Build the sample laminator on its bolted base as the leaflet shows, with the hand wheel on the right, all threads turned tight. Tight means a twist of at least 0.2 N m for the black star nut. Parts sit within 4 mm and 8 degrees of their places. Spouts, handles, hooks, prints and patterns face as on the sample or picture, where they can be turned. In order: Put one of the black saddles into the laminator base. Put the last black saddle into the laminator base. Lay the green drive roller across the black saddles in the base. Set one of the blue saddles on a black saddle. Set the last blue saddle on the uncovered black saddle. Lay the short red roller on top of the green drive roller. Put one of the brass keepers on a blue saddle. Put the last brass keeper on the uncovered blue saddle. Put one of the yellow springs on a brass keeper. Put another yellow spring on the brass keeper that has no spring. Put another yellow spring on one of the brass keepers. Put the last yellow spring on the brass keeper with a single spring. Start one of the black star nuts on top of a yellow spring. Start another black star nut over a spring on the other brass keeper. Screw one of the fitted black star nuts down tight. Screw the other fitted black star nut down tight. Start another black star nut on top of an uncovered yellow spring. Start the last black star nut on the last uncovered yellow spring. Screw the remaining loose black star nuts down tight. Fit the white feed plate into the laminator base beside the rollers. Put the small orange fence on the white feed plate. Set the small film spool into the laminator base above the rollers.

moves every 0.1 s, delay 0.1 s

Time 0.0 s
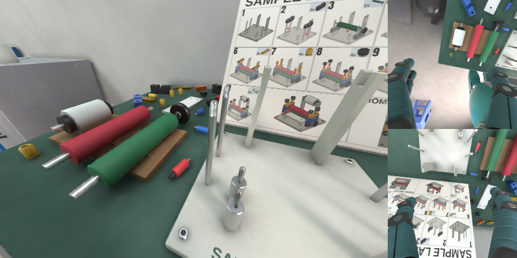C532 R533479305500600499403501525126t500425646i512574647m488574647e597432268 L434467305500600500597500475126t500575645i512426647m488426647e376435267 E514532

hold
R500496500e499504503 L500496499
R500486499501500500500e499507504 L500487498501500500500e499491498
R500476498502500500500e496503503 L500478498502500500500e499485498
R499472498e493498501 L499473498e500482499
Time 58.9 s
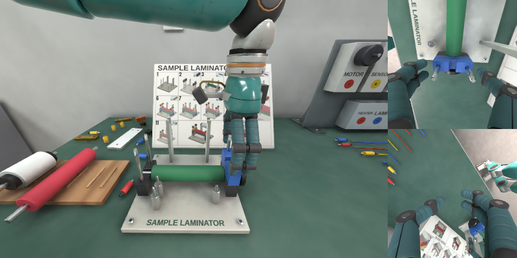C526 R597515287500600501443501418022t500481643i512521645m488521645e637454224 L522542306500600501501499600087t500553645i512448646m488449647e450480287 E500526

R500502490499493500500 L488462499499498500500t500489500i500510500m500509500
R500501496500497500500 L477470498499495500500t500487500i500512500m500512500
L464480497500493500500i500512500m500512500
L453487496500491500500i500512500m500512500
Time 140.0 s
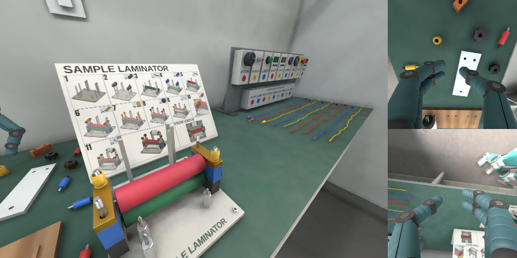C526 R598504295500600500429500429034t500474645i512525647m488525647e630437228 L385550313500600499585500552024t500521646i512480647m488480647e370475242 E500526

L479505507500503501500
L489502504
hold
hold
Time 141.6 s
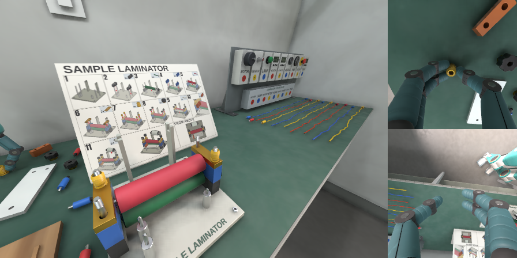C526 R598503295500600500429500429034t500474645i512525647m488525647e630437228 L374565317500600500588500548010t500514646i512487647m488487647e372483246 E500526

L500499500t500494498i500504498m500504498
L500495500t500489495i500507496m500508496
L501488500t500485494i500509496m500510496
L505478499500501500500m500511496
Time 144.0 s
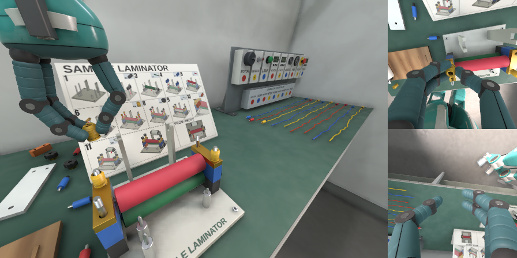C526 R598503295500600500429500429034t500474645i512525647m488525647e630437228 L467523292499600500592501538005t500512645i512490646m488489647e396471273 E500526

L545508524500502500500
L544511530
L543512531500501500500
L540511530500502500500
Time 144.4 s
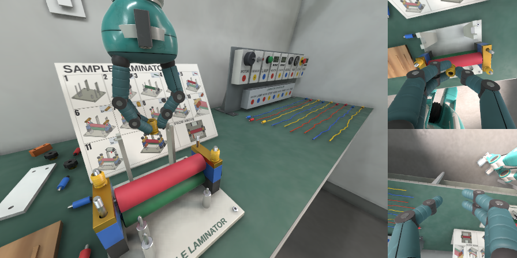C526 R598503295500600500429500429034t500474645i512525647m488525647e630437228 L487525300499600499593502536005t500512645i512490646m488489647e416474283 E500526

L535511527
L526508520501501499500
L515505512
L506502506
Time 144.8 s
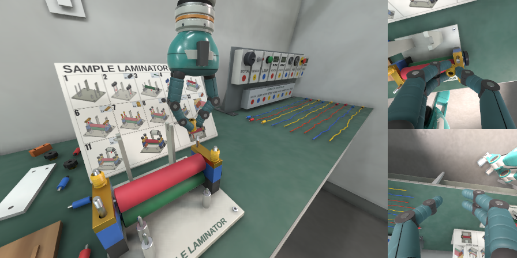C526 R598503295500600500429500429034t500474645i512525647m488525647e630437228 L503529311498600498594502534005t500512645i512490646m488489647e433476287 E500526

hold
L500500500
hold
hold
L501502500i500508497
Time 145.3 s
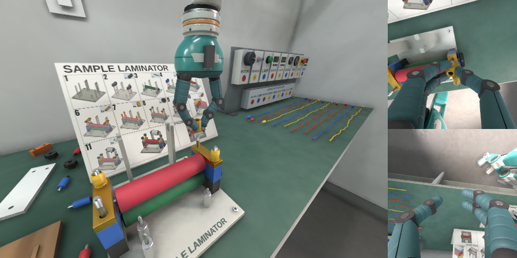C526 R598503295500600500429500429034t500474645i512525647m488525647e630437228 L504530313499600499594501534005t500512645i512490646m488489647e435476287 E500526

L501505500501500500500
L501509500
L500511500
L500512500
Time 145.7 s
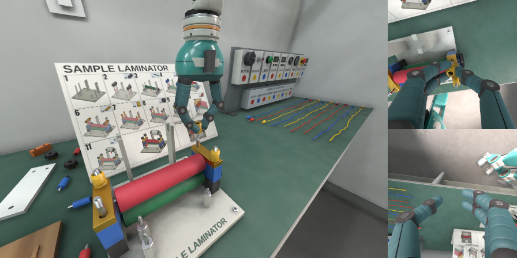C526 R598503295500600500429500429034t500474645i512525647m488525647e630437228 L505532313499600500594501534005t500512645i512490646m488489647e435477287 E500526

L500511500
L500508500
L500505500
L500503500
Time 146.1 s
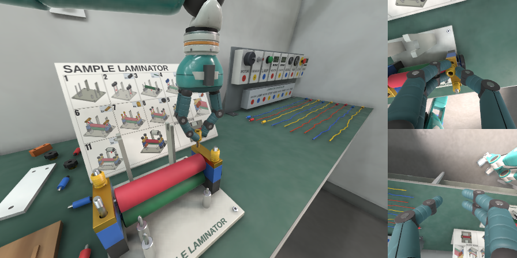C526 R598503295500600500429500429034t500474645i512525647m488525647e630437228 L505537313499600500594501534005t500512645i512490646m488489647e435479287 E500526

hold
hold
hold
L500501500
L500503500
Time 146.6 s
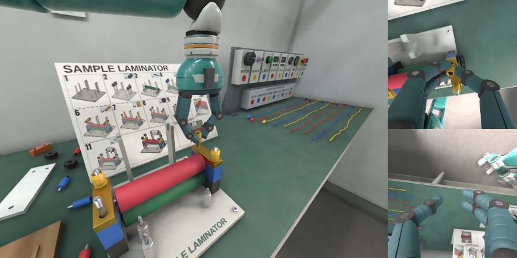C526 R598503295500600500429500429034t500474645i512525647m488525647e630437228 L505537313499600500594501534005t500512645i512490646m488489647e435480287 E500526

L500505500
L500507500
L500506500
L500504500t500491496i500506498m500509496
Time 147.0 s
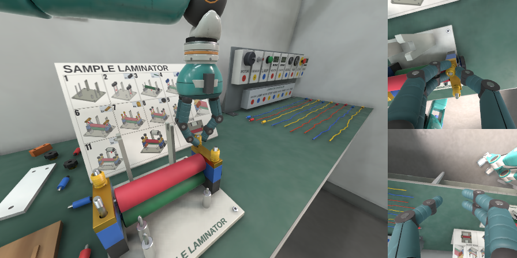C526 R598503295500600500429500429034t500474645i512525647m488525647e630437228 L505540313499600500594501534005t500512645i512490646m488489647e435481287 E500526

L500502500t500497499i500502500m500503499
L500502500t500501500i500499500m500499500
Lt500502500i500498500m500498500
Lt500503500i500497500m500497500
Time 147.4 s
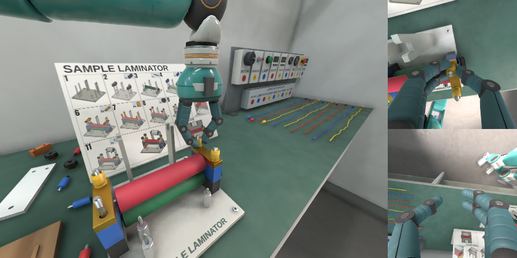C526 R598503295500600500429500429034t500474645i512525647m488525647e630438228 L505541313499600500594501534008t500514646i512489647m488488647e435482286 E500526

Lt500504500i500496500m500496500
Lt500506500i500492500m500493500
Lt500504500i500494500m500495500
R501501497 L500497500
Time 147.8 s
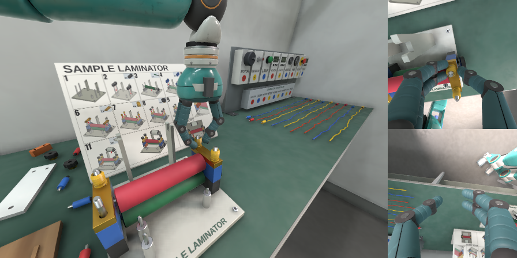C526 R598503295500600500429500429034t500474645i512525647m488525647e630437228 L505541313499600500594501534018t500518646i512483647m488483647e435482286 E500526

R502503493 L500492500i500499500
R505506487 L497484500500501500500
R508510480 L494477499500502500500t500501500i500499500
R510513475 L486474497500503500500
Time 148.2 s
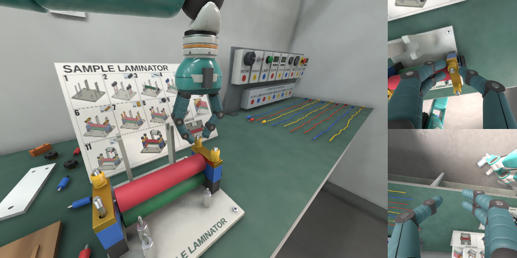C526 R599505290500600500429500429034t500474645i512525647m488525647e632439225 L504536313499600500594501533022t500520646i512481647m488481647e435480287 E500526

R510513474 L476474494500505500500
R508510479 L465476492500507500500
R505506487 L456480491500509500500
R502503494500500500500 L452484490499510500500
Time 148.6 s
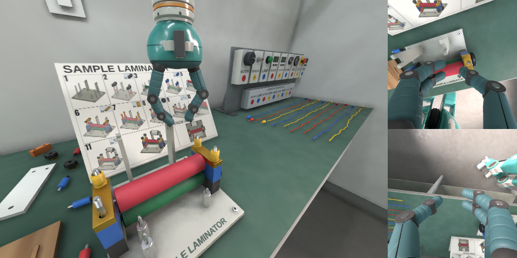C526 R603510281500600500429500429034t500474645i512525647m488525647e636446215 L492525310499600501597501525023t500520646i512480647m488481647e424474285 E500526

R501501498 L452486490499511500500
L452491490499511500500
R500500500 L452497489499511500500
L452505489500510500500
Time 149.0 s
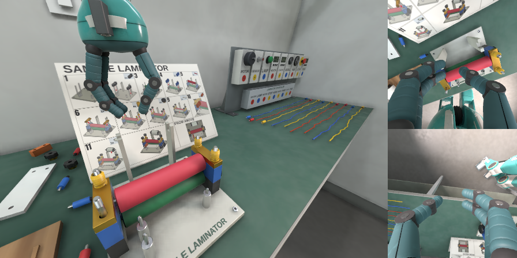C526 R604511280500600500429500429034t500474645i512525647m488525647e637448213 L471520306500600500600500508023t500520646i512480647m488481647e405471278 E500526

L452512489500510501500
L452517490499511501500
L453518490499511500500
L458521491500509500500
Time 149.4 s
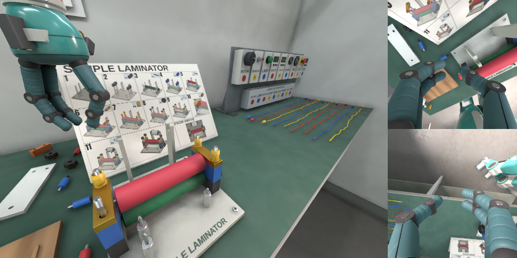C526 R604511280500600500429500429034t500474645i512525647m488525647e637448213 L450526301499600500600500492023t500520646i512480647m488481647e387472266 E500526

R500500500 L466525492500507500500
L477528494500505500500
L487527497500503500500
L495521499
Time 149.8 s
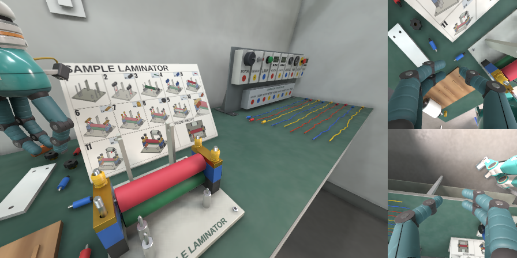C526 R604511280500600500429500429034t500474645i512525647m488525647e637448213 L437537298500600500598500483023t500520646i512480647m488481647e377474254 E500526

L499514500
L500508500
hold
hold
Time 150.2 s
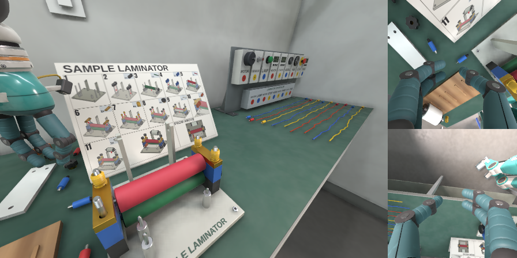C526 R604511280500600500429500429034t500474645i512525647m488525647e637448213 L436542298500600500598500482023t500520646i512480647m488481647e377477253 E500526

hold
B500499503
B501496509
B501493517
B502489526
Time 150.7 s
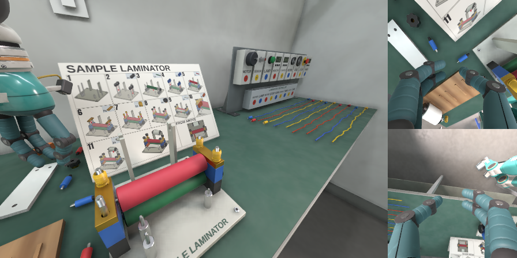C526 R604510280500600500429500429034t500474645i512525647m488525647e637448212 L436542298500600500598500482023t500520646i512480647m488481647e377477254 E500526

B502485534
B503482541
B504480548
B505477555
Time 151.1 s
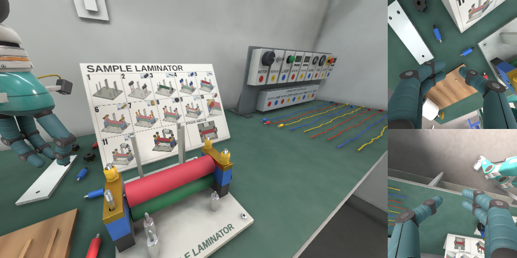C526 R604511280500600500429500429034t500474645i512525647m488525647e636448211 L436542298500600500598500482023t500520646i512480647m488481647e377477256 E500526

B505474561
B505472566
B506470571
B506469575
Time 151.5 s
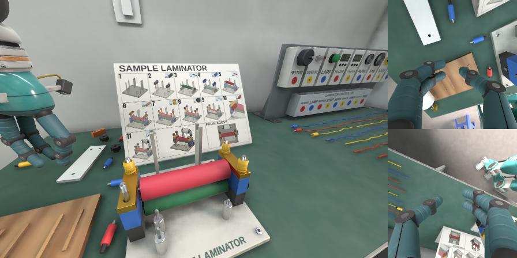C526 R604511280500600500429500429034t500474645i512525647m488525647e636448210 L436542298500600500598500482023t500520646i512480647m488481647e376477257 E500526

B507467578
B507466580
B507466582
B507466582
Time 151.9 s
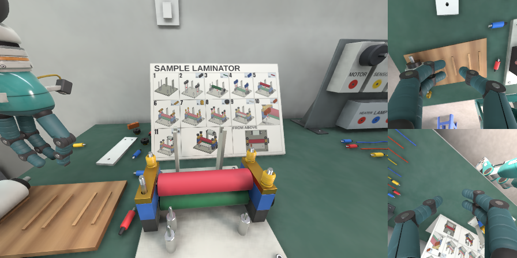C526 R604511280500600500429500429034t500474645i512525647m488525647e636447209 L436542298500600500598500482023t500520646i512480647m488481647e376477257 E500526

B508465582
B508466581
B507467579
B506468576
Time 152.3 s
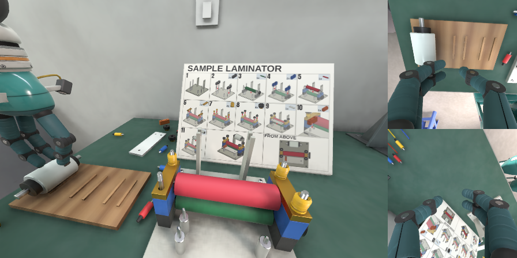C526 R604511280500600500429500429034t500474645i512525647m488525647e635447209 L436542298500600500598500482023t500520646i512480647m488481647e376477257 E500526

B506469573
B506471569
B505474564
B505476558
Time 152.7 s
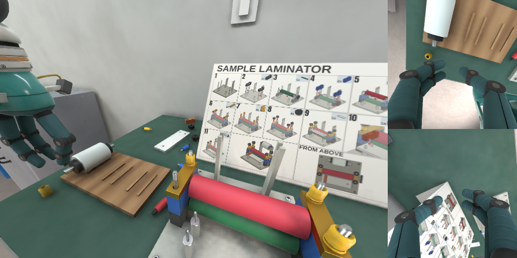C526 R604511280500600500429500429034t500474645i512525647m488525647e636447210 L436542298500600500598500482023t500520646i512480647m488481647e376477256 E500526

B504478551
B503481544
B502484537
B502488530
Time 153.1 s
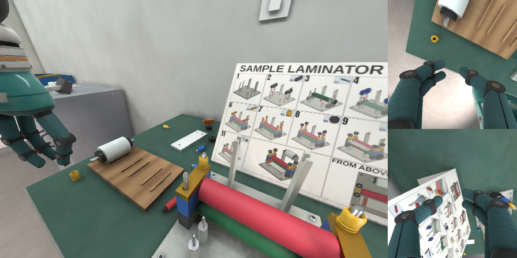C526 R604511280500600500429500429034t500474645i512525647m488525647e636447211 L436542298500600500598500482023t500520646i512480647m488481647e376477255 E500526

B502491522
B501494513
B500498505
hold
